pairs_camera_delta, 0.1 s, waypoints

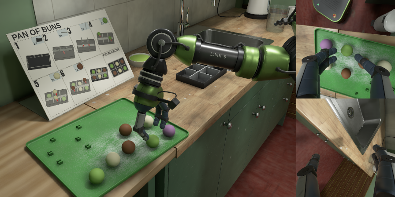R 608 -274 1288, -16 36 92, -21 -92 32, 126, tips 0 -75 146, 12 74 147, -12 74 147. L 12 84 802, 10 80 59, -61 52 -60, 43, tips 0 31 145, 12 -29 147, -12 -29 147. Base. Camera 540, -1 -87 -50

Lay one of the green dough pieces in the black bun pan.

R: position x=+0 y=+0 z=+0 rotation rx=+0.0 ry=+0.0 rz=+0.0 index index_x=+0 index_y=+0 index_z=+0 middle middle_x=+0 middle_y=+0 middle_z=+0 | L: position x=-3 y=+16 z=+7 rotation rx=+0.2 ry=-0.2 rz=+0.4 grip=+1 thumb thumb_x=+0 thumb_y=+0 thumb_z=+0 index index_x=+0 index_y=+0 index_z=+0 middle middle_x=+0 middle_y=-1 middle_z=+0 | base forward=+0 left=+0 turn_left=+0.0
